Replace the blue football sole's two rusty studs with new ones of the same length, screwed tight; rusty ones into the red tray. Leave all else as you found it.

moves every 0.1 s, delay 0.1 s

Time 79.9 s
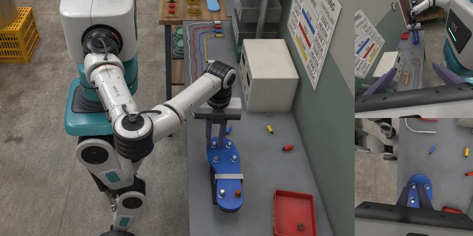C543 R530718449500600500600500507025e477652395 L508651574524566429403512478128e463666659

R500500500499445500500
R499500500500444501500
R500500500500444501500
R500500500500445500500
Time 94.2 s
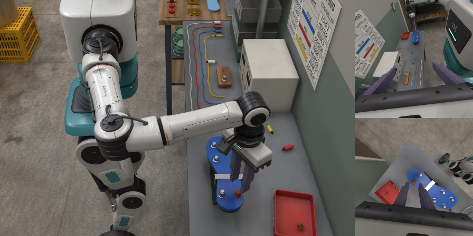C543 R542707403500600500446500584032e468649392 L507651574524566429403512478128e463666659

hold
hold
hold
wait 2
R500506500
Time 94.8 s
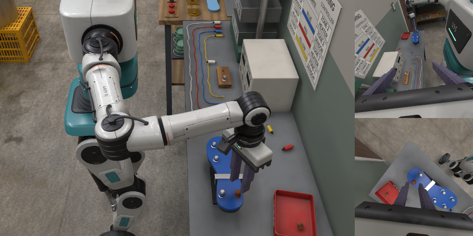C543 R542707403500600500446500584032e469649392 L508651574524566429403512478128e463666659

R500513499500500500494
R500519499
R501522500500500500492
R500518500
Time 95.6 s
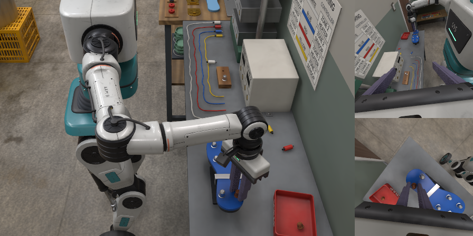C543 R543718403500600500446500584024e468651392 L507651574524566429403512478128e463666659

R500500500500500499475
hold
R500500500500500500500
hold
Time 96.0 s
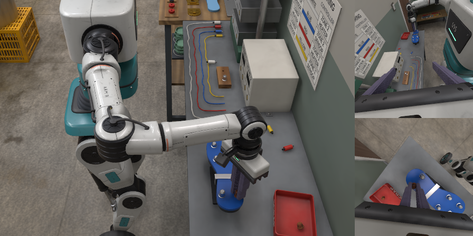C543 R543718403500600500446501584014e468651391 L507651574524566429403512478128e463666659

hold
hold
R500500500500477500500
R500500499500455500500
R500500499500446500500
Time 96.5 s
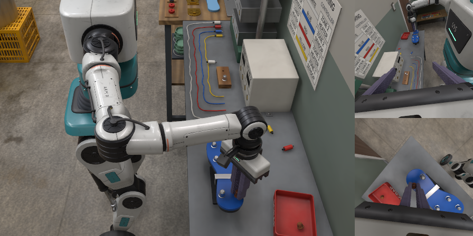C543 R543718403500600500436500576014e468651392 L508651574524566429403512478128e463666659

R500500500500445500500
R500500500499445500500
R500500500499446500500
R500500500500446500500
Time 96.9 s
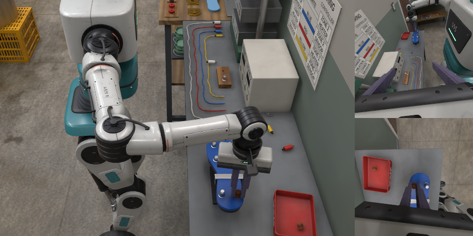C543 R543718403500600500400500505014e468651392 L508651574524566429403512478128e463666659

R500500500500446500500
R500500500500446500500
R500500500500446500500e500496500 Le500499500
R500500500500445500500
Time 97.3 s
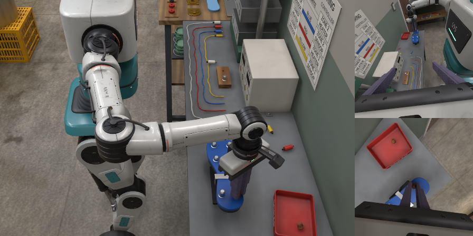C543 R542718403500600500427500431014e468651392 L507651574524566429403512478128e463666659

R500500500500445500500
R500500500499446500500
R500500500500446500500
R500500500500446500500
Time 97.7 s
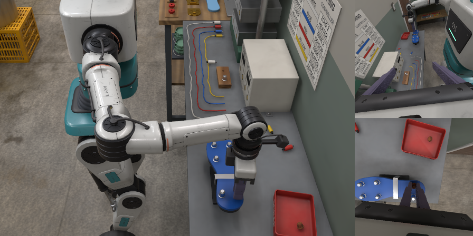C543 R542718403500600500501500400014e468650392 L508651574524566429403512478128e463666659

R500500500499446500500
R500500500500446500500
R500500500500445500500
R500500500500445500500
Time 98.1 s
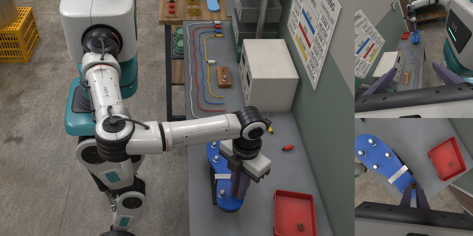C543 R542718403500600500573500432014e468650391 L508651574524566429403512478128e463666659

R500500500500446500500
R500500500499446500500
R500500500499446500500
R500500500500446500500
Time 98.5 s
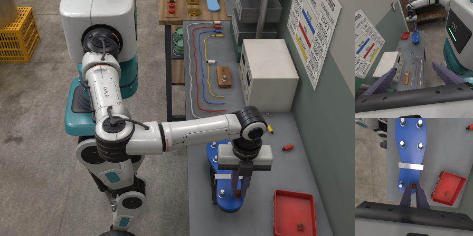C543 R543718403500600500600500507014e468651391 L508651574524566429403512478128e463666659

R500500500500446500500
R500500500500446500500
R500500500500445500500
R500500500500445500500
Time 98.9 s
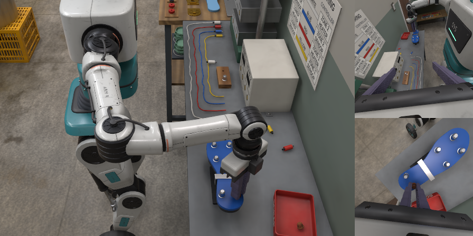C543 R543718403500600500563500578014e468651392 L508651574524566429403512478128e463666659

R500500500499450500511e500496500 Le501500500
R500500500499469500500
R500500500500489500500
hold
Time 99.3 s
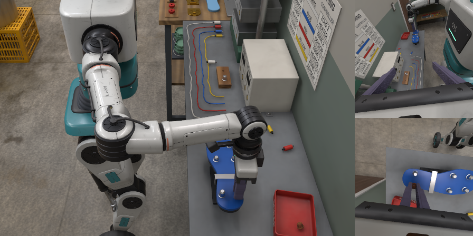C543 R543718403500600500500500600014e468650392 L507651574524566429403512478128e463666659

R500500500500500500500
hold
hold
hold
R500500500500523500500
